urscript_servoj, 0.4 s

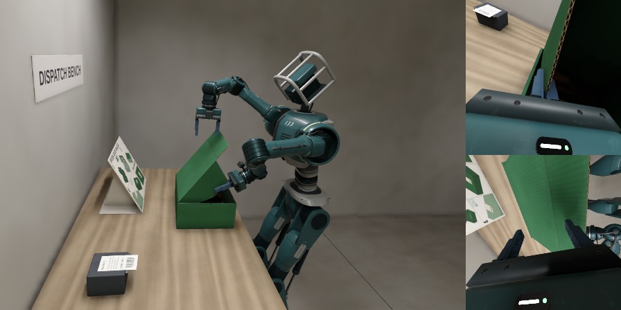R joints 124 18 -110 83 -57 87 -30, 473 -57 397, 0 0 -100, -100 2 0, 83. L joints 90 19 -131 130 8 -103 138, 431 100 185, 91 6 -40, 11 -99 10, 2. Torso joints 448. Base. Camera 687 1341 733, -23 -93 -29, -97 21 10
servoj([2.1728, 0.3078, -1.9117, 1.4454, -0.9920, 1.5259, -0.5259]) # right
rq_move(63) # right
servoj([1.5665, 0.3356, -2.2921, 2.2639, 0.1412, -1.7968, 2.4043]) # left
rq_move(249) # left
set_torso([0.448])
set_base([0.000, 0.000, 0.0000])

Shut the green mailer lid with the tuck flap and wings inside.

servoj([2.1714, 0.3009, -1.9081, 1.4454, -0.9926, 1.5232, -0.5196]) # right
servoj([1.5701, 0.3428, -2.2880, 2.2685, 0.1586, -1.7694, 2.3943]) # left
rq_move(254) # left
